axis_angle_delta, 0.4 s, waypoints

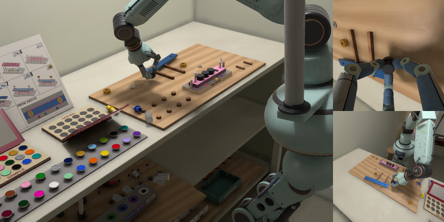R 532 122 58, 0 -50 -87, 48 76 -44, 18, tips 0 -17 146, 15 8 147, -14 8 146. Base. Camera -527 1275 779, 56 -66 -50, -77 -64 -1

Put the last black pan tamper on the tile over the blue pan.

position: -2.1 0.2 0.1; rotation: -0.82 0.36 0.44 18.1; gripper: 0.3; thumb: 0.0 0.8 -0.4; index: -1.1 -0.7 -0.6; middle: 1.1 -0.7 -0.6
